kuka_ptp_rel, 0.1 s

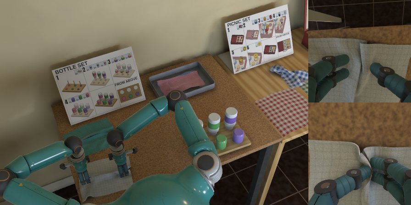R joints 122 39 -87 112 -85 78 106, 393 17 17, 0 -1 -100, -99 14 0, 0, tips 0 7 141, 12 22 145, -12 22 145. L joints 127 76 -97 126 -80 74 65, 420 183 43, -1 0 -100, 99 -15 -1, 30, tips 0 24 145, 12 -23 146, -12 -23 147. Torso joints 372. Base. Camera -505 199 1405, 63 -26 -73, -43 -90 -6

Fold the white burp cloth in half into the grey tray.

R: PTP_REL {A1 0.26, A2 0.07, A3 0.25, A4 -0.08, A5 0.38, A6 0.24, A7 -0.12}
L: GRIP(29.4)
